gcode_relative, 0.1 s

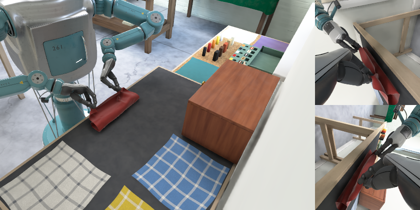R 469 -92 54, 84 11 -53, -13 99 0, 0, tips 13 50 123, 26 46 124, 3 49 126. L 447 67 53, 84 11 -52, -13 99 0, 0, tips 11 -49 123, 19 -54 127, 3 -49 126. Base. Camera 1104 -426 687, -48 57 -67, 73 68 6

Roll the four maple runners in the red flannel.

T1 G91 G1 X-1.1 Y0.1 Z-1.5
T2 G91 G1 X-1.1 Y0.0 Z-1.5 A0.0 B0.0 C0.0 S0.2
